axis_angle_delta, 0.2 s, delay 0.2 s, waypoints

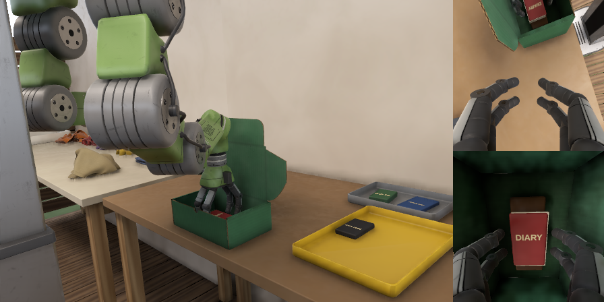R 408 49 34, 0 0 -100, 100 0 0, 77, tips 19 -47 147, 18 47 146, -18 47 147, -18 -46 147. L 478 309 165, 9 -33 -94, -93 30 -20, 30, tips 18 23 147, 18 -23 147, -18 -23 146, -18 23 147. Base. Camera -195 -676 406, 65 73 -20, 74 -67 -7

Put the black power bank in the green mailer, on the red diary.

right position: -0.3 -0.3 5.3; rotation: 0.20 0.48 -0.85 0.3; gripper: 7.7; thumb: 0.0 0.0 0.0; index: 0.0 0.1 0.1; middle: 0.0 0.0 0.0; ring: 0.0 -0.1 0.1
left position: 0.0 0.0 0.0; gripper: 3.1; thumb: 0.0 0.1 0.0; index: 0.0 0.1 0.0; middle: 0.0 -0.1 0.0; ring: 0.0 0.0 0.0
base: -0.1 0.0 0.0
